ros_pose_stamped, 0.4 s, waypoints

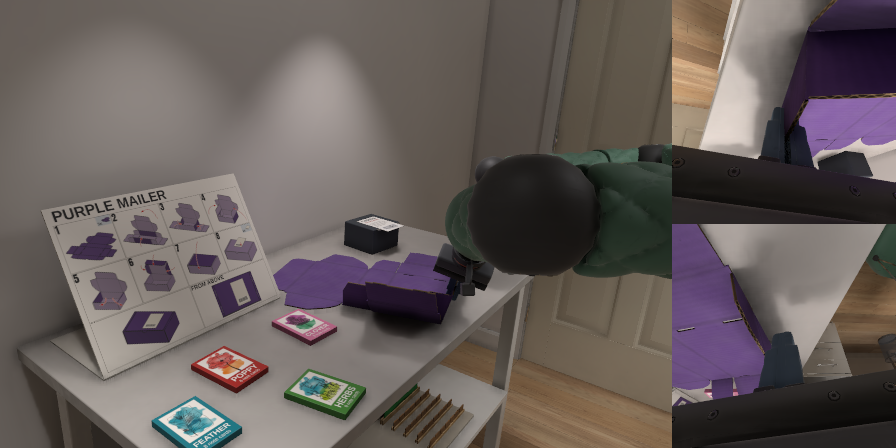R 769 -152 896, -7 47 -88, -97 -23 -5, 0. L 760 31 864, 32 -40 -86, 94 23 24, 3. Base. Camera 430 1050 1347, 50 -81 -31, -84 -54 4
right_pose: {position: {x: 0.7686, y: -0.1519, z: 0.8962}, orientation: {x: -0.764, y: 0.598, z: 0.174, w: 0.168}}
right_gripper: {position: 0.0000}
left_pose: {position: {x: 0.7602, y: 0.0305, z: 0.8643}, orientation: {x: 0.620, y: 0.739, z: -0.055, w: 0.260}}
left_gripper: {position: 0.0026}
base: {forward: 0.0000, left: 0.0000, turn_left: 0.000}

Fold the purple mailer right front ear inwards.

right_pose: {position: {x: 0.7686, y: -0.1733, z: 0.8563}, orientation: {x: -0.761, y: 0.603, z: 0.189, w: 0.150}}
left_pose: {position: {x: 0.7605, y: 0.0305, z: 0.8642}, orientation: {x: 0.618, y: 0.739, z: -0.056, w: 0.260}}
left_gripper: {position: 0.0000}
base: {forward: 0.0001, left: 0.0000, turn_left: 0.000}
